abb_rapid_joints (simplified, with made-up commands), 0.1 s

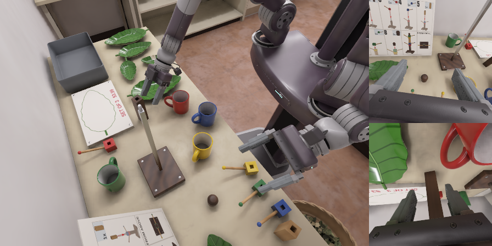R joints 0 45 6 102 -67 -21 41, 594 -119 88, 55 33 -77, -50 87 1, 60. L joints 42 -11 35 134 -56 -46 -159, 401 316 237, 87 -3 -50, -3 -100 0, 94. Torso joints 697. Base. Camera 601 446 694, -14 -55 -82, -96 29 -2
T_ROB_R: MoveAbsJ [0.5,45.0,5.7,102.5,-66.5,-21.1,40.9], v10, fine, tool0;
T_ROB_R: g_MoveTo 60.0;
T_ROB_L: MoveAbsJ [42.0,-11.1,35.0,134.4,-56.3,-46.1,-159.2], v10, fine, tool0;
T_ROB_L: g_MoveTo 94.0;
Set_torso [697.4];
Set_base [0.0,0.0,0.0];

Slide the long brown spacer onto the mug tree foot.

T_ROB_R: MoveAbsJ [-0.6,47.5,6.0,99.7,-65.0,-20.7,40.3], v150, fine, tool0;
